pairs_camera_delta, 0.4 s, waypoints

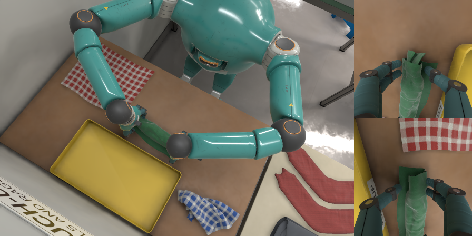R -158 18 867, 3 15 99, 49 -86 11, 46, tips 0 -32 146, 12 31 147, -12 31 147. L 10 114 848, 2 16 99, -50 86 -13, 47, tips 0 33 145, 12 -32 147, -12 -32 147. Base. Camera 1669, 7 -32 -95

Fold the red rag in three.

R: position x=+4 y=-10 z=-19 rotation rx=-4.8 ry=-2.4 rz=+0.6 grip=+10 thumb thumb_x=+0 thumb_y=-5 thumb_z=+0 index index_x=+0 index_y=+5 index_z=+0 middle middle_x=+0 middle_y=+5 middle_z=+0 | L: position x=+4 y=-11 z=-20 rotation rx=-4.6 ry=-2.5 rz=+0.5 grip=+8 thumb thumb_x=+0 thumb_y=+4 thumb_z=+0 index index_x=+0 index_y=-4 index_z=+0 middle middle_x=+0 middle_y=-4 middle_z=+0 | base forward=+0 left=+0 turn_left=+0.0
